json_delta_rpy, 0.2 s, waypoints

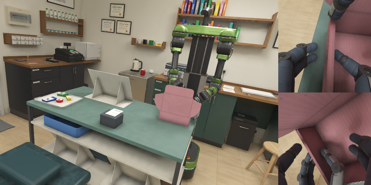R 613 52 945, 30 24 -92, -34 -88 -34, 89, tips 0 -52 146, 12 54 147, -12 54 147. L 587 103 906, 72 8 -69, 11 -99 0, 26, tips 0 22 145, 12 -21 146, -12 -21 146. Base. Camera 1919 192 1439, -88 -37 -29, -41 90 12

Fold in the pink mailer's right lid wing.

{"right": {"position": {"x": 0.0, "y": -0.3, "z": 0.0}, "rotation": {"roll": -0.1, "pitch": 0.0, "yaw": 0.0}, "grip": 0.73, "thumb": {"thumb_x": 0.0, "thumb_y": -2.9, "thumb_z": -0.3}}, "left": {"position": {"x": 0.5, "y": 0.1, "z": -0.4}, "grip": 0.20, "thumb": {"thumb_x": 0.0, "thumb_y": 0.3, "thumb_z": 0.0}, "index": {"index_x": 0.0, "index_y": -0.1, "index_z": -0.1}, "middle": {"middle_x": 0.0, "middle_y": 0.4, "middle_z": 0.1}}, "base": {"forward": 0.1, "left": 0.0, "turn_left": 0.0}}
